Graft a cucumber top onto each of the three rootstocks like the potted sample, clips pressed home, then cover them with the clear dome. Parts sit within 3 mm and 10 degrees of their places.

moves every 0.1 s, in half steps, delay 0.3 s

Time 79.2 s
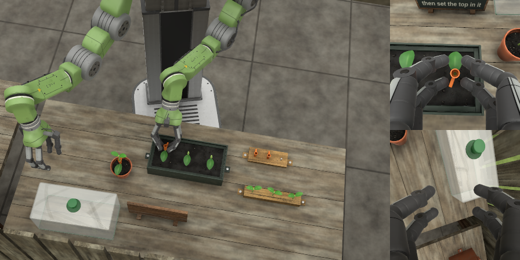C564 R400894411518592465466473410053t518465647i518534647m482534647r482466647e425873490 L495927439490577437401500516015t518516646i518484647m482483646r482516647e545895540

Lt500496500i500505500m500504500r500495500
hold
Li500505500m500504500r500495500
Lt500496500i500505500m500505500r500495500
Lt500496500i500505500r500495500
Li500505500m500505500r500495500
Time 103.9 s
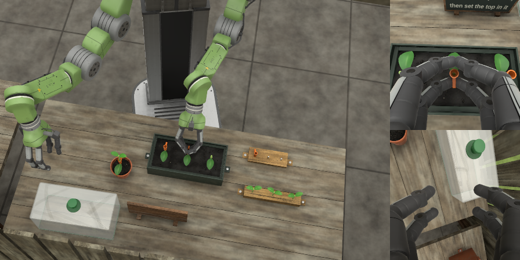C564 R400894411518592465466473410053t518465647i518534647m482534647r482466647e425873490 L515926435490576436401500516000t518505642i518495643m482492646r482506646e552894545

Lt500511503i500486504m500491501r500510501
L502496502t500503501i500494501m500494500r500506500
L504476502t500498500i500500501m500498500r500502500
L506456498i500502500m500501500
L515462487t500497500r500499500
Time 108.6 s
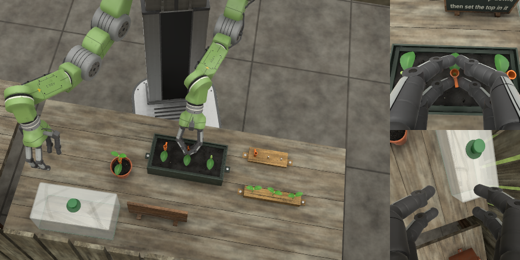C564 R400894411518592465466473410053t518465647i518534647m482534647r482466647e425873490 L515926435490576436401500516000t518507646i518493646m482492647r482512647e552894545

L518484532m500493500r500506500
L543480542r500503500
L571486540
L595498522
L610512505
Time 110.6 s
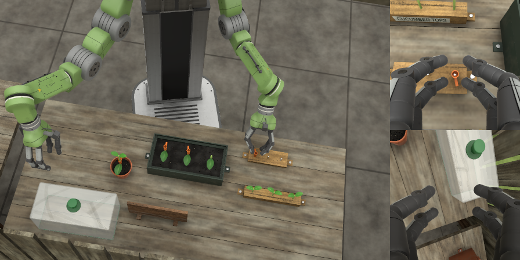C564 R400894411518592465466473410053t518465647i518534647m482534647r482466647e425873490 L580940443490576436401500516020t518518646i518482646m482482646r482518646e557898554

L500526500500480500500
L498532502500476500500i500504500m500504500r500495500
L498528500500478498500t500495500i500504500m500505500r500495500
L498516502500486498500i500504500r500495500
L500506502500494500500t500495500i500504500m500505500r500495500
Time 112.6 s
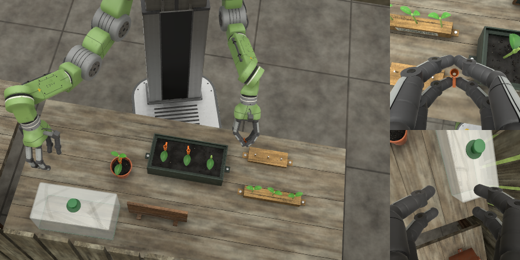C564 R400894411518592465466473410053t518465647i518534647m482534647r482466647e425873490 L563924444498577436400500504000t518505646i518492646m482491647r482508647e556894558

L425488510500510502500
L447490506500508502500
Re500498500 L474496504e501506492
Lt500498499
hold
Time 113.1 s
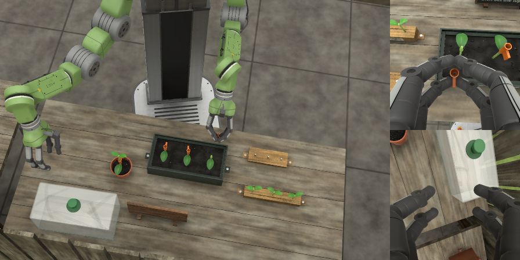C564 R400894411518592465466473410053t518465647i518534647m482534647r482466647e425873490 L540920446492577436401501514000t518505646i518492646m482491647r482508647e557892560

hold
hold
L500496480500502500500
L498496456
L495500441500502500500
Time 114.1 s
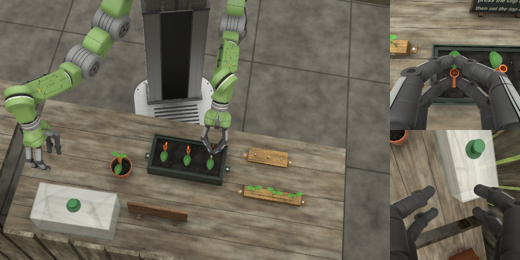C564 R400894411518592465466473410053t518465647i518534647m482534647r482466647e425873490 L537921433490577437401500517000t518505646i518492646m482491647r482508647e555893548

L502516502
L502516502
L502510502
hold
hold
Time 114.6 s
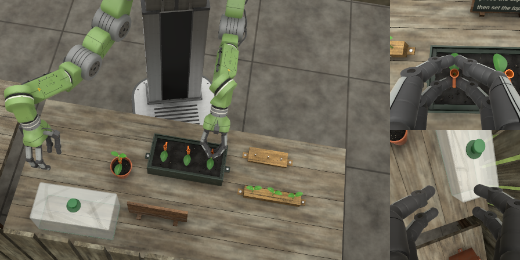C564 R400894411518592465466473410053t518465647i518534647m482534647r482466647e425873491 L536925432490577437401500517000t518505646i518492646m482491647r482508647e555894546

Lt500497499
hold
hold
Lt500499499i500502499m500506498r500494498
Lt500504500i500498500m500501499r500500499
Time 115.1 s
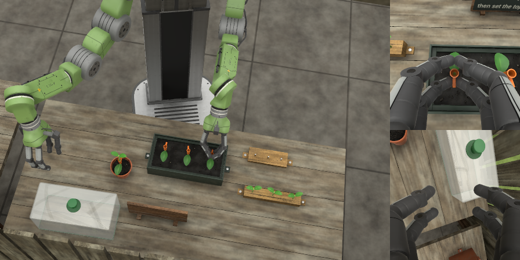C564 R400894411518592465466473410053t518465647i518534647m482534647r482466647e425873490 L536926432490577437401500517000t518505646i518492646m482491647r482508647e555894546

Lt500510500i500493500m500495499r500506499
Lt500510500i500492500m500494499r500508499
Li500494501m500493500r500508500
Lm500496500r500505500
L502486500r500502500
L502464500
L509458493
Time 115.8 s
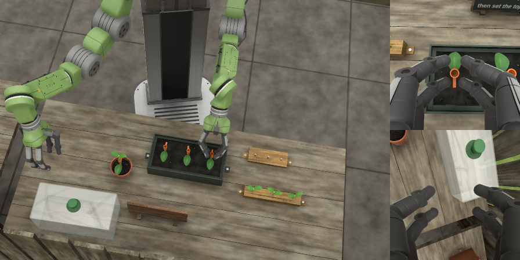C564 R400894411518592465466473410053t518465647i518534647m482534647r482466647e425873490 L536926432490577437401500517014t518515646i518485646m482485646r482515646e555894546

L522476482
L524496478
L515508487
L504514496
L502518502
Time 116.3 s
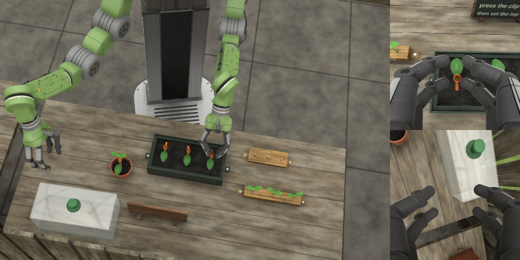C564 R400894411518592465466473410053t518465647i518534647m482534647r482466647e425873490 L538920430489577437401500517016t518516646i518484647m482484646r482516646e555893543

L502524504r500500501
L502532504
L504534504
L504534504
Lr500503503
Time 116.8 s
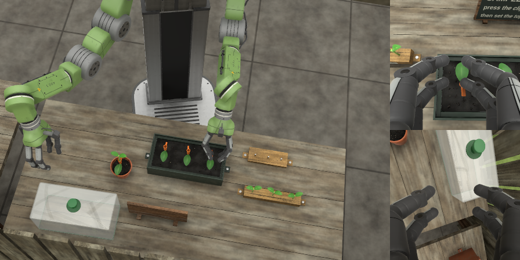C564 R400894411518592465466473410053t518465647i518534647m482534647r482466647e425873490 L539922427489576436401500517016t518516646i518484647m482484646r482515645e555893542

Lr500504504
L508520505r500505504
L508496505r500506504
L501488510r500506504
L486488525
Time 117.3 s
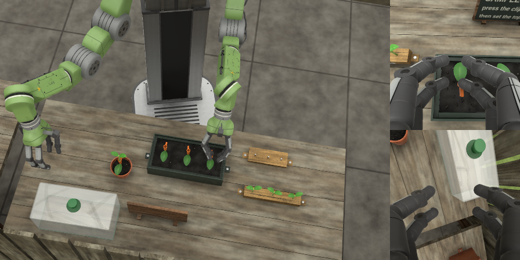C564 R400894412518592465466473410053t518465647i518534647m482534647r482466647e425873490 L539922428488576436401499517016t518516646i518484647m482484646r482513644e555893542

L479500530r500503501
L486520523r500502500
L497528510r500498498
L502530502
L504522498
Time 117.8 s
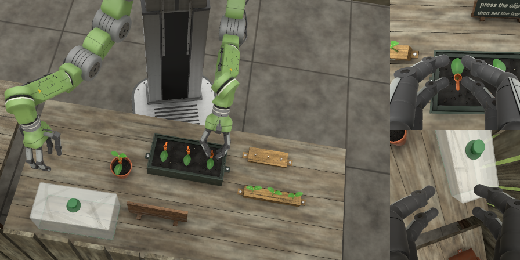C564 R401894411518592466466473410053t518465647i518534647m482534647r482466647e425873490 L537921431489577437401500516016t518516646i518484647m482484646r482519649e555893545

Lr500499499
hold
hold
hold
hold
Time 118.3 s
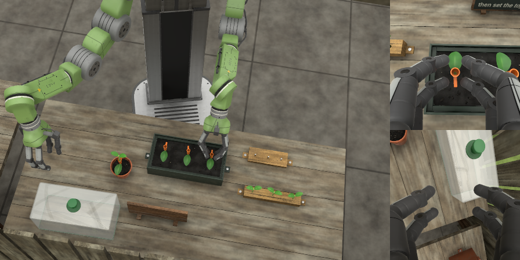C564 R401894411518592466466473410053t518465647i518534647m482534647r482466647e425873490 L537927432490577437401500517016t518516646i518484647m482484646r482516647e555894546

Lt500499500i500503499m500502500r500497500
Lt500496500i500506499m500504500r500495500
Li500505500m500504500
Lt500496500i500504500m500504500r500495500
Lt500496500i500504500m500504500r500495500
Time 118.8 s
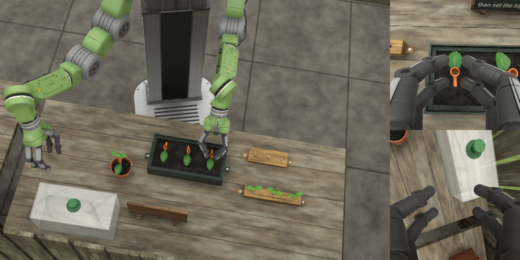C564 R400894411518592465466473410053t518465647i518534647m482534647r482466647e425873490 L536927432490577437401500517015t518516646i518485647m482484646r482516646e555894546

Li500505500m500504500r500495500
Lt500496500m500504500r500500499
Lt500496500i500504500m500505500r500501499
Li500503500m500499500
L502494502t500499500i500501499m500501499r500499499
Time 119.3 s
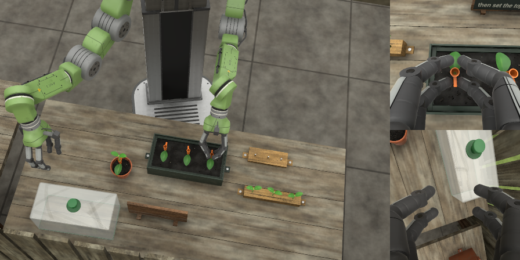C564 R400894411518592465466473410053t518465647i518534647m482534647r482466647e425873490 L536927432489577437401500517002t518510646i518492646m482490646r482510647e555894546

L500490502i500502499m500502499r500497500
L500490502i500503498m500503499r500496499
Li500503499
Lr500497499
hold
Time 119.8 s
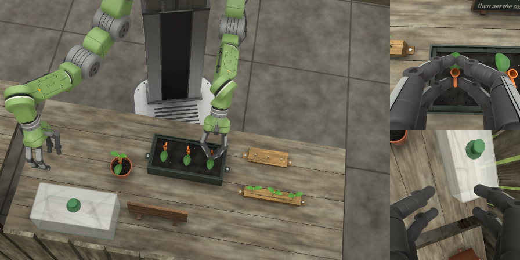C564 R401894411518592465466473410053t518465647i518534647m482534647r482466647e425873490 L536926432490577437401500517000t518507647i518493647m482491646r482511646e555894546

hold
Lt500502500i500498500m500500499r500501500
L504496506t500508500i500491500m500493500r500506500
L505492514t500512500i500486500m500489500r500510500
L510486525r500509500
L528478526496496500500
L551476518490494501500m500497500r500503500
L575484490486490501500
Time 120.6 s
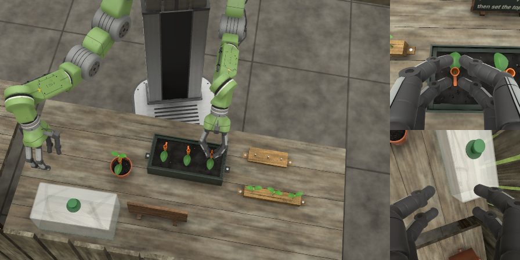C564 R400894411518592465466473410053t518465647i518534647m482534647r482466647e425873490 L537925433489577437401500517011t518515647i518487646m482486646r482514646e555894547

L590494459484486501500
L595498441482484501500
L595502439480484500500
L593506443478484500500
L587512445478484502500
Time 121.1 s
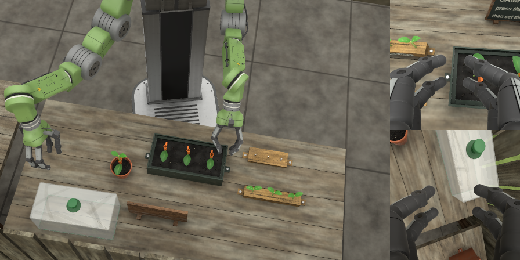C564 R400894411518592465466473410053t518465647i518534647m482534647r482466647e425873490 L551921432494571430400501510024t518520647i518480647m482480647r482520647e556894551

L567538445484488501500
L542562447
L519568459
L504556474
L499534490
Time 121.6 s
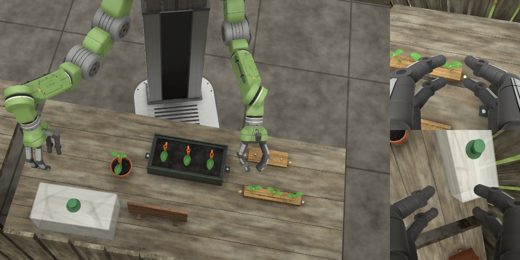C564 R400894411518592465466473410053t518465647i518534647m482534647r482466647e425873491 L572922418502559419400500498024t518520647i518480647m482480647r482520647e558897543

hold
L500500504
hold
hold
L500502502500502500500
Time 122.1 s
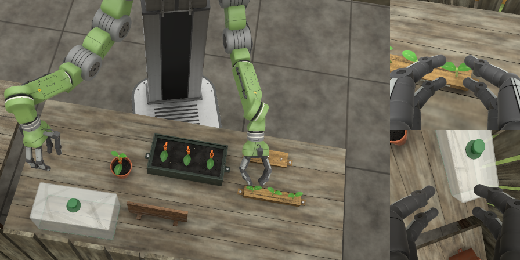C564 R400894411518592465466473410053t518465647i518534647m482534647r482466647e425873491 L576936410503557418400500496024t518520647i518480647m482480647r482520647e560899537

L496504502500504500500
L498502504500504502500
hold
hold
hold
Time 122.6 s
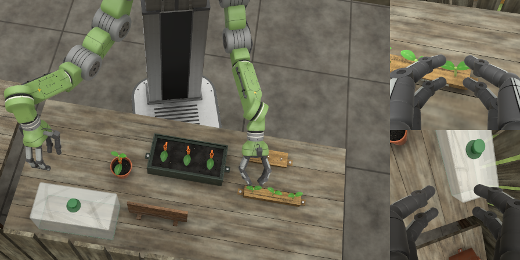C564 R400894411518592465466473410053t518465647i518534647m482534647r482466647e425873491 L575937410502557418400501498024t518520647i518480647m482480647r482520647e559899537

L501506490t500497500i500503500m500503500r500497500
L502514478t500495500i500505500m500505500r500495500
L502518472t500495500i500505500
L502520476t500495500i500505500m500505500r500495500
L502514480t500495500i500505500m500505500r500495500
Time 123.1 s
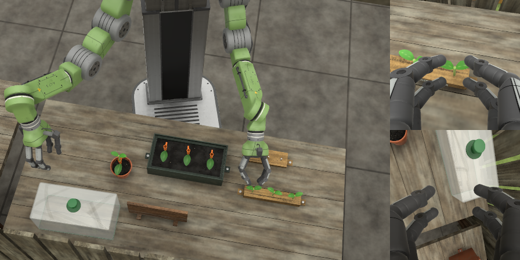C564 R400894411518592465466473410053t518465647i518534647m482534647r482466647e425873491 L575937409501557418400500498023t518520647i518480647m482480647r482520647e560899537

L501510488t500495500i500505500m500505500r500495500
Lt500495500i500505500m500505500r500495500
Lt500495500i500505500m500505500r500495500
L502498502t500495500i500505500m500505500r500495500
Lt500496500i500506500m500505500r500495500
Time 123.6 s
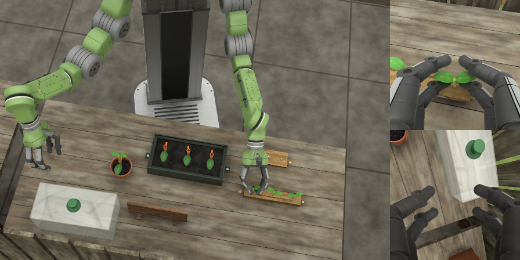C564 R400894411518592465466473410053t518465647i518534647m482534647r482466647e425873491 L575941403501557418400500499008t518511647i518488647m482487647r482513647e561899530

Lt500498499i500504498m500504498r500496498
Lt500498498i500504497m500505497r500495497
Li500504497m500505497r500495497
L502496502
L502484502
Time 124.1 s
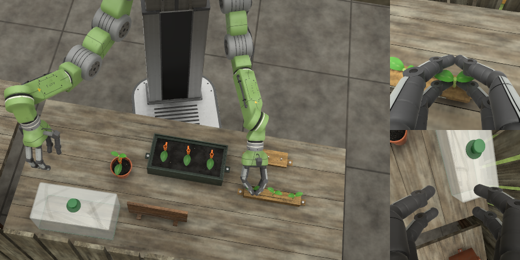C564 R400894411518592465466473410053t518465647i518534647m482534647r482466647e425873491 L575942403501557418400500499000t518506647i518493647m482491648r482509648e561899530

L502466502
L502442502
L502420502
L498406504
L494396504
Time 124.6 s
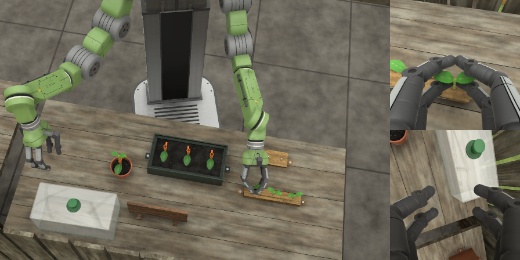C564 R400894411518592465466473410053t518465647i518534647m482534647r482466647e425873491 L575939403501557418400500498000t518506646i518493646m482491647r482509647e561898530

L473402512500502500500
L446420524500504500500
L419452534500506500500
L405480538500506500500
L398498542500508500500
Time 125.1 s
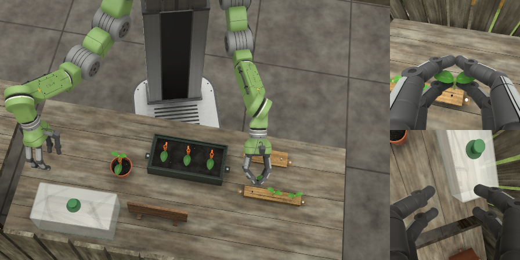C564 R400894411518592465466473410053t518465647i518534647m482534647r482466647e425873491 L572915404501557418400500499000t518506646i518493646m482491647r482509647e560893530

L398502542500508500500
L398502542500508500500
L398504542500506502500
L400504542500506502500
L398502542500508500500
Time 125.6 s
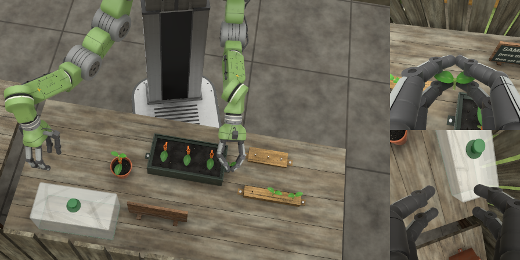C564 R400894411518592465466473410053t518465647i518534647m482534647r482466647e425873491 L548909413497557418400501504000t518506646i518493646m482491647r482509647e555893539

L398502542500508500500
L398502542500508502500
L400502542500508502500
L400504542500508500500
L411502535500506500500
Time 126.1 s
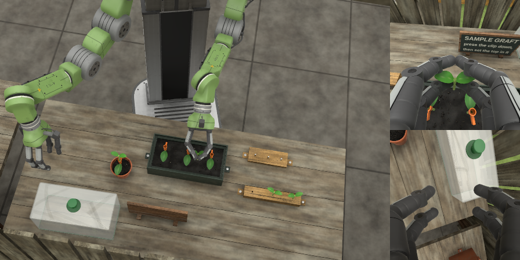C564 R400894411518592465466473410053t518465647i518534647m482534647r482466647e425873490 L520910423492557418401501510000t518506646i518493646m482491647r482509647e552894544

L431500529
L458500519500504502500
hold
L500500504
hold
